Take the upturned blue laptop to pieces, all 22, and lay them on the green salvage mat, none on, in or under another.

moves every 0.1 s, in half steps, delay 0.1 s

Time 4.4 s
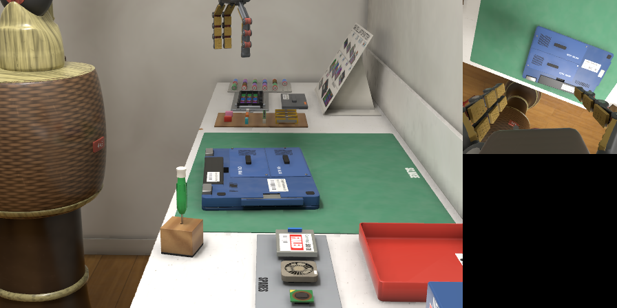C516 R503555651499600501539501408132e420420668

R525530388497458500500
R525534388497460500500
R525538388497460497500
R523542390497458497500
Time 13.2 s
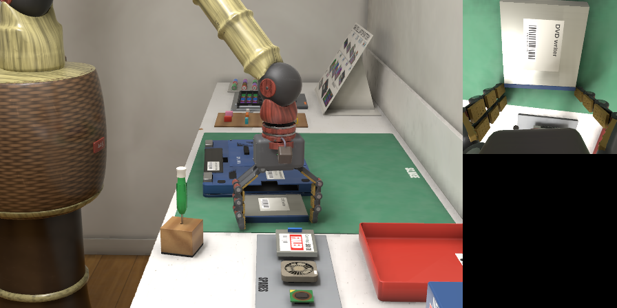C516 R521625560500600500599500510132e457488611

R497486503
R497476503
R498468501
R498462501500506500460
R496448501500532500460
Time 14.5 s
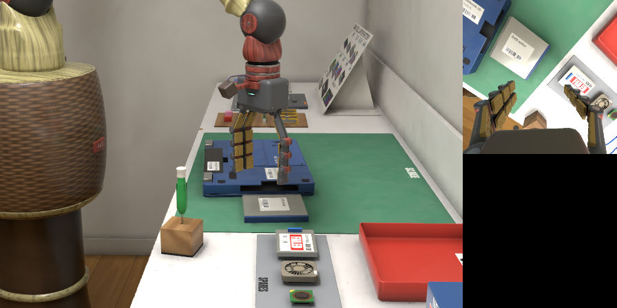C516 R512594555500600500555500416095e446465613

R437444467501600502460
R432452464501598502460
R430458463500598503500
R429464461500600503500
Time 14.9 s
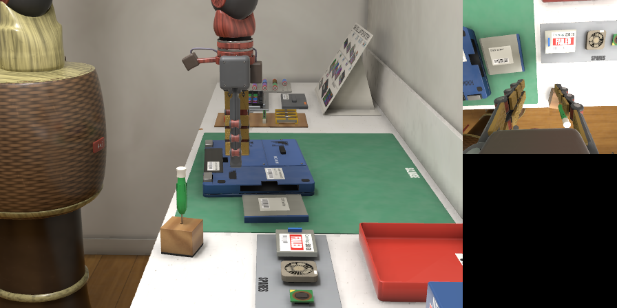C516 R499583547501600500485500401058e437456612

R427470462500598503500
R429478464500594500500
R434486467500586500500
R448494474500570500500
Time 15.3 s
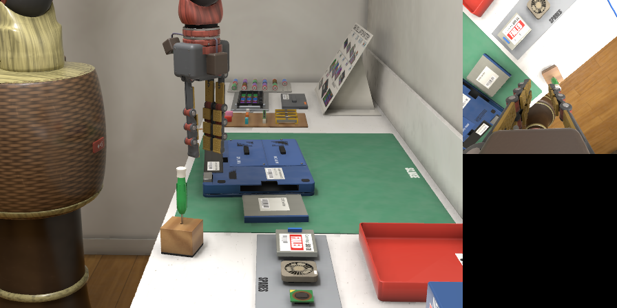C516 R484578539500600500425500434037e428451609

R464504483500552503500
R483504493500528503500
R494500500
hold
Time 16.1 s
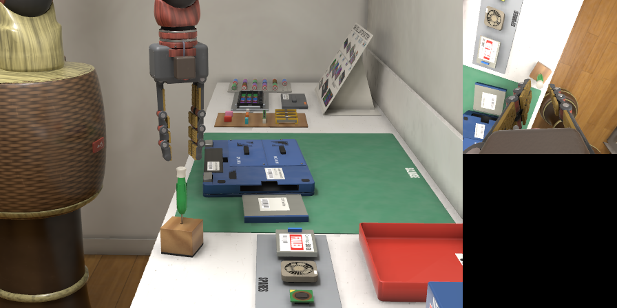C516 R476579534499600499405499469037e425451607

R498572501
R497580500
R496568498
R497544500
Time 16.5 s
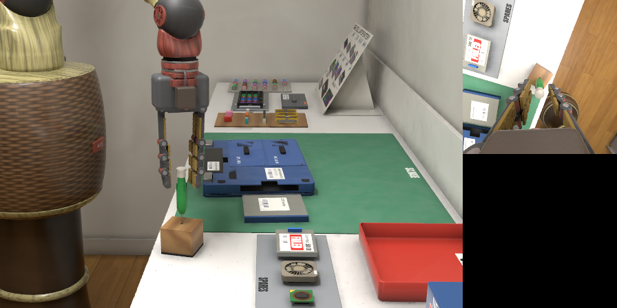C516 R476593534498600497405497470037e428458604

R495524504
R498506504
hold
hold
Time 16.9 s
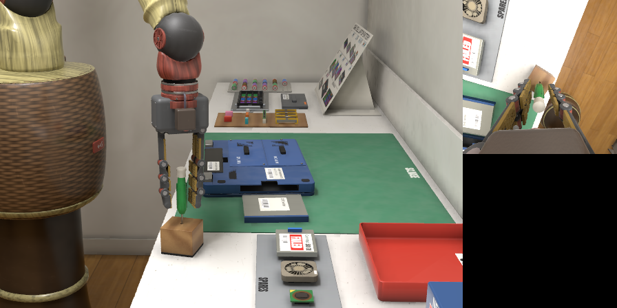C516 R476601534499600497405498470037e429462602

R498496501500500500463
hold
hold
hold
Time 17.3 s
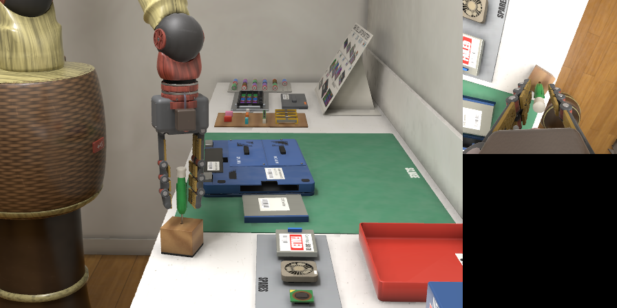C516 R476601534498600497405498470037e429462602

hold
hold
hold
hold
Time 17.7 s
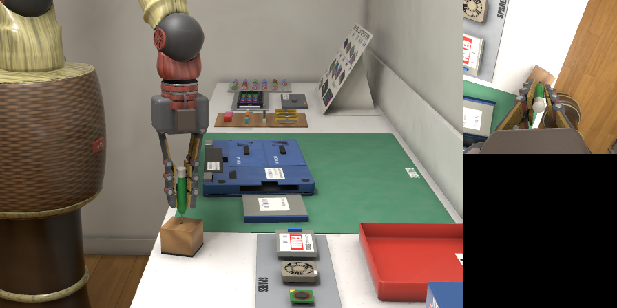C516 R476601534498600497405498470015e429462602

hold
hold
hold
hold
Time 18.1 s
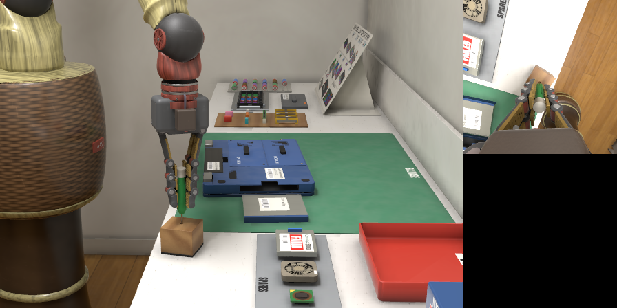C516 R476601534499600497405498470013e429462602

R500494503
R500480503
R498460504
R498438504
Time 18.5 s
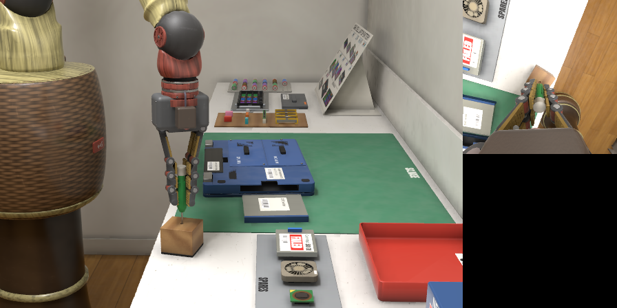C516 R476599534499600497405498470013e429462602

R498426504
R500432494504500499500
R500448484507500496500
R500472484
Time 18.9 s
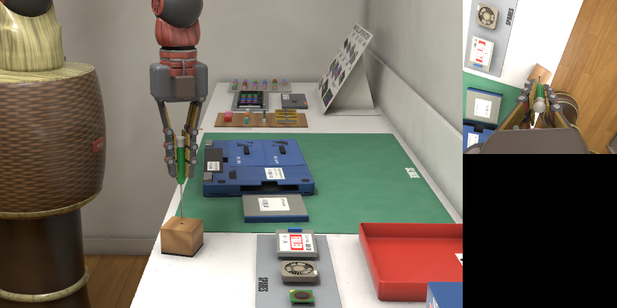C516 R476585534499600498405499470013e427455606

hold
hold
hold
hold
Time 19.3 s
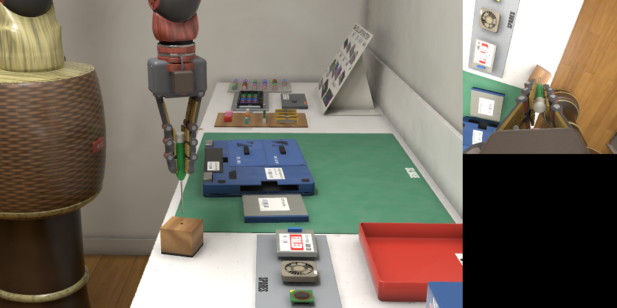C516 R476584532500600500405500470013e426455604

hold
R512494535500514500500
R528490571500528500500
R537488598498538501500
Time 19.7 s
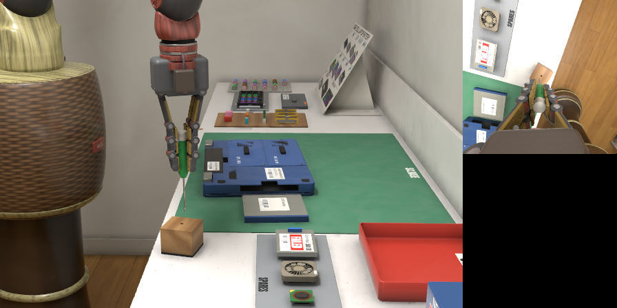C516 R478583536500600500403500477013e426454606

R539490606500540500500
R539494606502542499500
R539496606503544500500
R539496606503544500500
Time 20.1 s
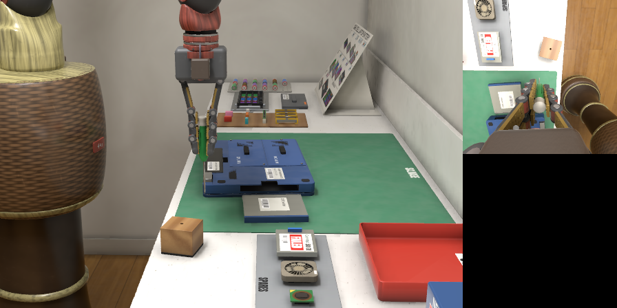C516 R487582558500600499400500506013e429447617

R541498608502544499500
R542498609502544499500
R542498609500544500500
R542498609500542500500
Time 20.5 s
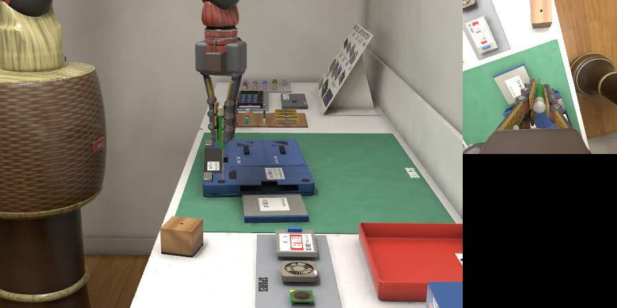C516 R496583580500600499407500537013e434443628

R541500608502542499500
R539500609502544499500
R541500608502544499500
R541502608502544499500
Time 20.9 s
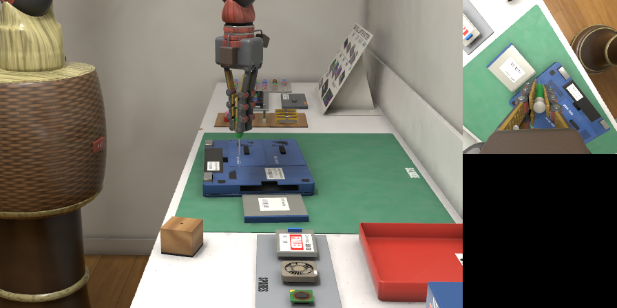C516 R505583602500600499423501564013e438441639

R541504605503544500500
R540506601503542500500
R537510595502540499500
R530514580500534500500
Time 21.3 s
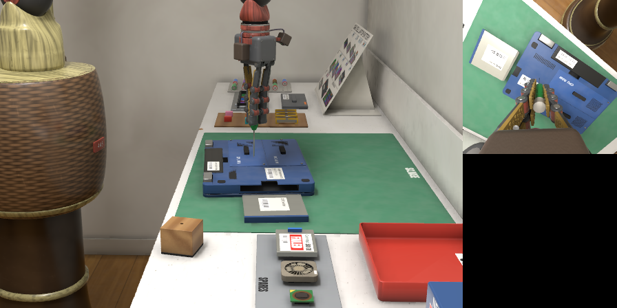C516 R514585624499600499446500584013e443441650

R521516561500528500500
R510510533502516499500
hold
hold
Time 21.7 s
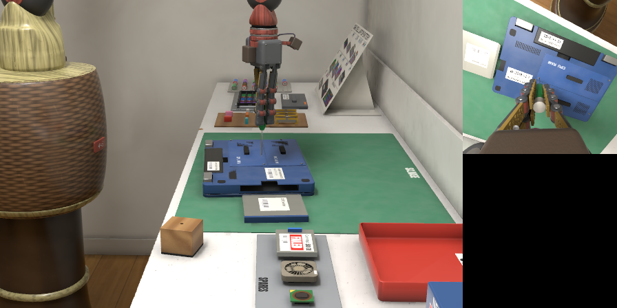C516 R519588635499600499461500592013e447443656

hold
hold
hold
R499498498
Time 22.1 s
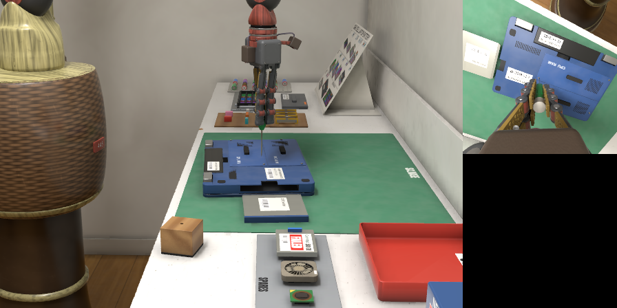C516 R518588635500600500461500592013e447443656

R499498496
hold
hold
hold
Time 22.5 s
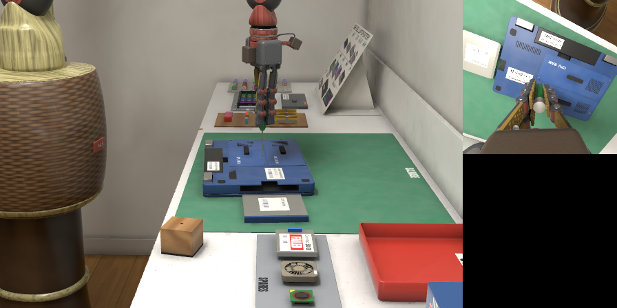C516 R519588635500600500461500592013e447443656

R503508500
R506518500
R504520502
R500514500
R497514500
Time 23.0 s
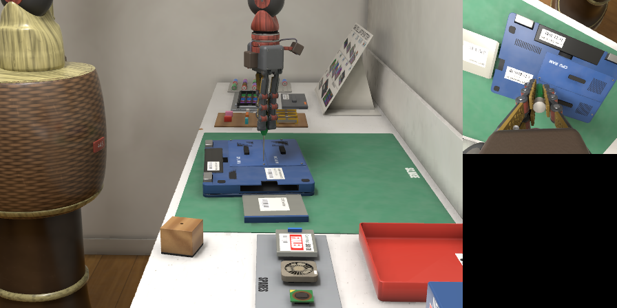C516 R520592635499600500461500592013e450446655

R496516498
R496516498
hold
hold
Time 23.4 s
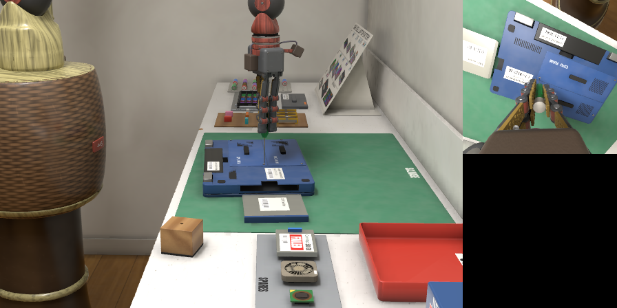C516 R520593635500600500461500592013e451447655

R494522500500452500500
R494528500500402497500
R494530500500378497500
R494530500500376497500
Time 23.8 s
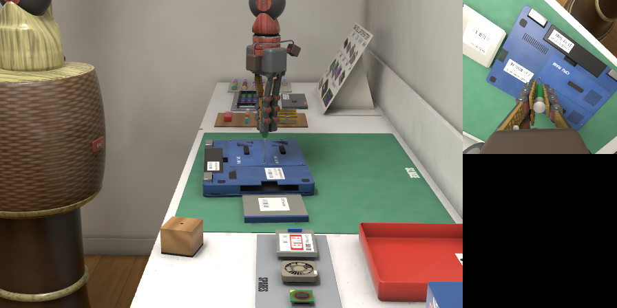C516 R520593635499600500433500574013e451447655

R494530500502374499500
R493530498502374499500
R493530498500376497500
R493530498500376497500
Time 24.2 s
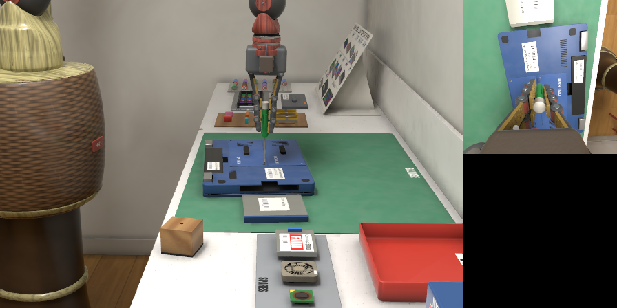C516 R520593635499600500400499494013e451448655

R493530498500374497500
R495528497500374497500
R496522498500376497500
R496514498499376496500
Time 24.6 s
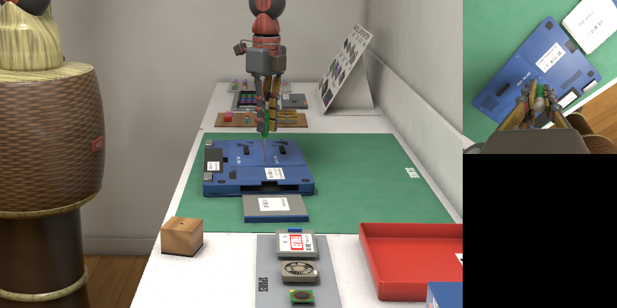C516 R520593634499600501442500419013e451448654

R494510500499376496500
R496506498500376494500
R497504500500374497500
R497504500500374497500
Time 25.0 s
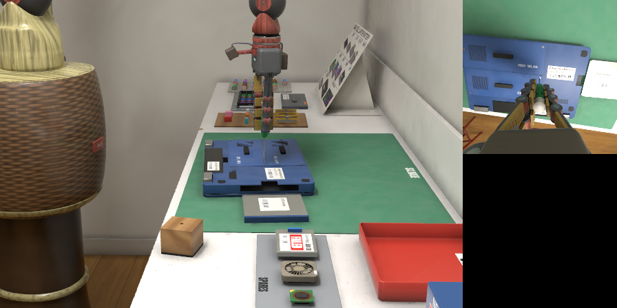C516 R520592634499600501526501403013e450447655

R496504501500376497500
R496504501500376497500
R497504500500374497500
R497504500502374499500
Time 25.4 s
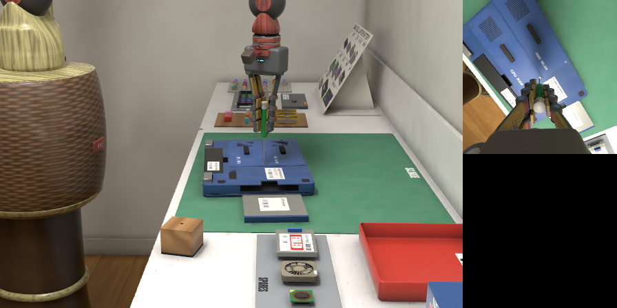C516 R520592635499600500591501459013e450447655

R497504500502376499500
R496504501500376497500
R496504501500376497500
R496504501500384497500
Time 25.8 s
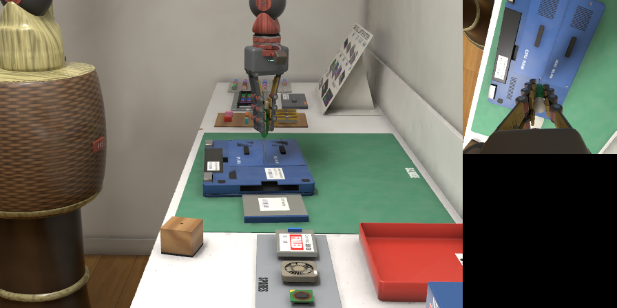C516 R520592635499600500589501546013e450447655

R497498500502424499500
R497492500502478499500
R497492500500542500500
R496492498500594500500
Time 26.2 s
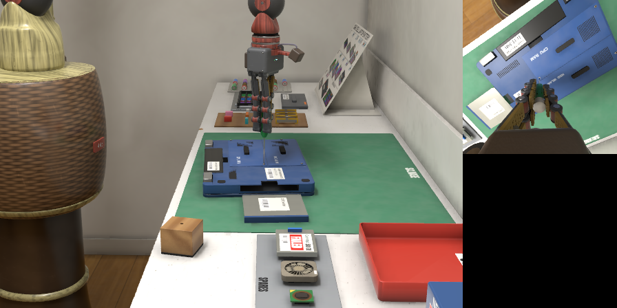C516 R520592635500600500553500585013e450447655

R496494498500618500500
R497496497500622500500
R497498497498622501500
R497498497498622501500
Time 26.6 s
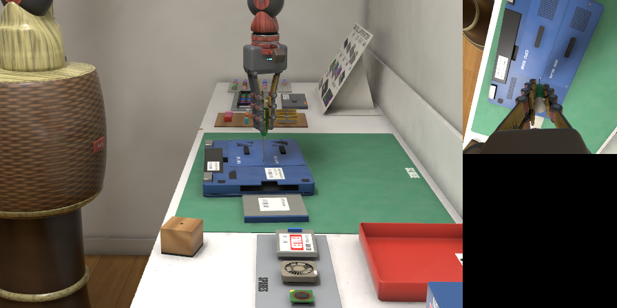C516 R520592635500600500597500525013e449446655

R499496498500622500500
R497496500500624500500
R496496498500624500500
R496496498500622500500
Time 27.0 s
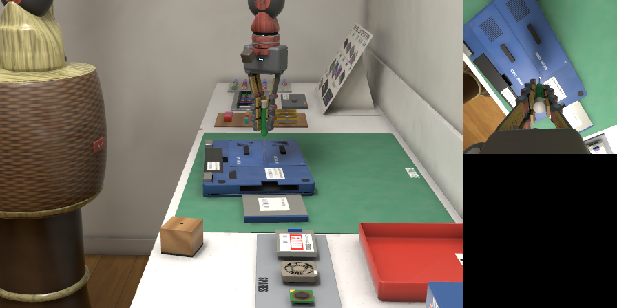C516 R520592635500600500580500440013e449446655

R497496497500622500500
R496498498500624500500
R497498500500624500500
R497496500500624500500
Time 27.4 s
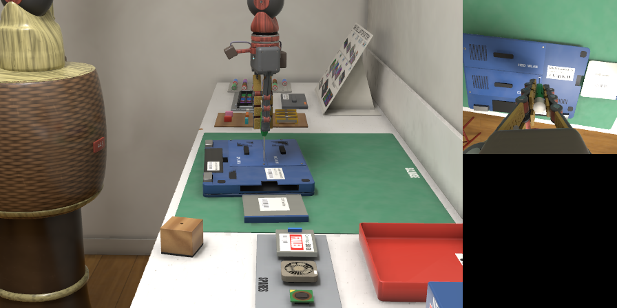C516 R520592634500600500505500400013e449446655

R497496500500622500500
R497496500500622500500
R497498500500624500500
R497496500500624500500
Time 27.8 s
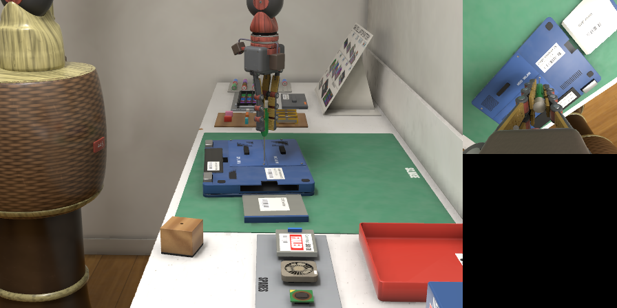C516 R520592635500600500425500433013e449446655

R497498500500622500500
R497500500500620500500
R497504500500608500500
R497506500500588500500
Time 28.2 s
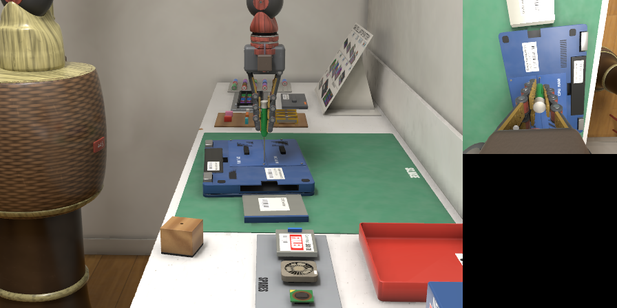C516 R519592635500600500401500515013e449446655

R497504500500552500500
hold
hold
hold
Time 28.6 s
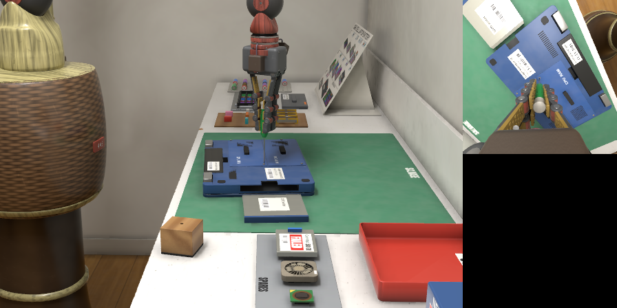C516 R520592635500600500416500554013e449447655

R497504500500452500500
R496504498500404500500
R496504498502380499500
R496504498502378499500
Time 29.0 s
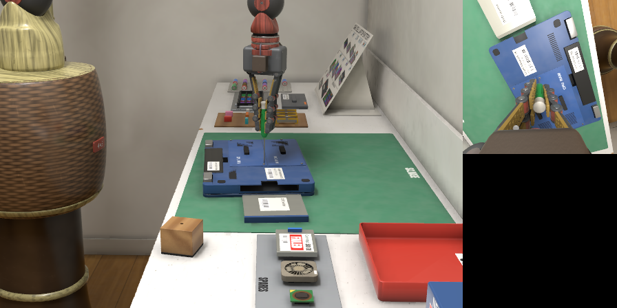C516 R520592635500600500403500525013e450447655

R496504498500378497500
R496504498499378498500
R497504500500378500500
R499504498500376500500
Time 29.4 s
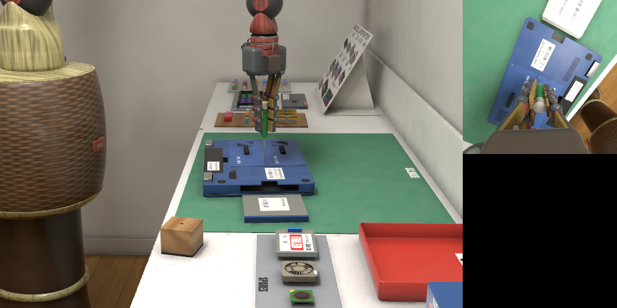C516 R519592635500600500418500443013e449447655

R499504498502376499500
R497504500502378499500
R497504500500378497500
R497504500500378497500
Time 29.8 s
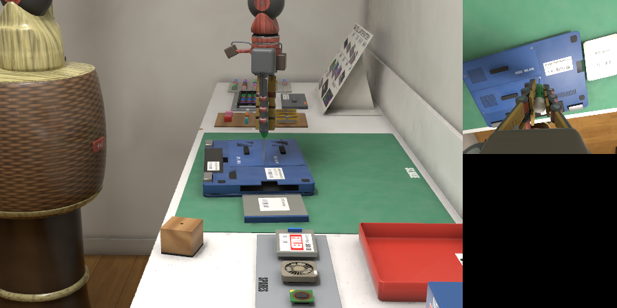C516 R520592634500600500490500400013e450447655

R497504500502378499500
R497504500500378500500
R497504500500378500500
R497504500502378499500
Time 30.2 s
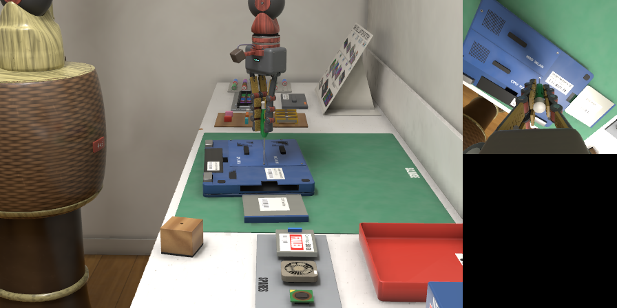C516 R520592634499600500569501428013e450447655

R496504501502378499500
R496504501500378497500
R496504501500376497500
R496504501500376500500
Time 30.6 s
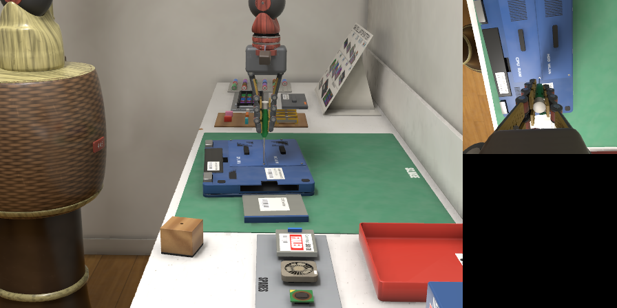C516 R520592634500600500600500505013e449447655

R496504501500378500500
R496504501502386499500
R496498501502426499500
R496492501500478500500
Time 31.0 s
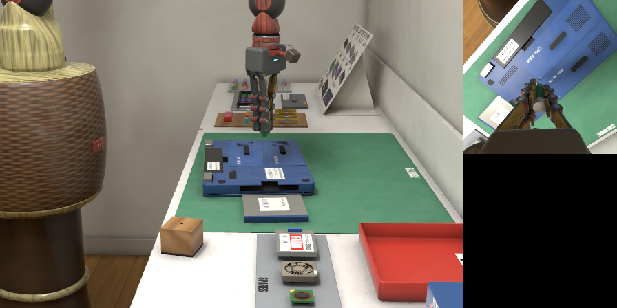C516 R520592635499600500562500578013e449447655

R497492500500542500500
R496492498500592500500
R496496498500618500500
R497496497500622500500
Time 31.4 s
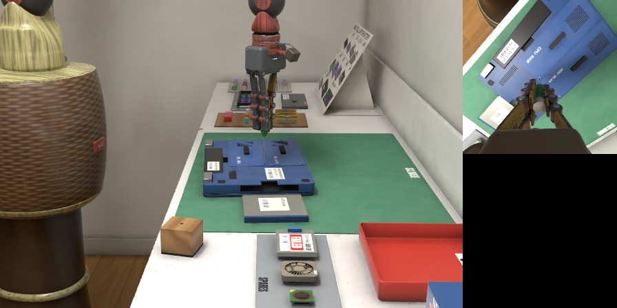C516 R520592635499600500577500564013e449447655

R497498497500622500500
R497496497498622501500
R496496498498624501500
R499496498500624500500
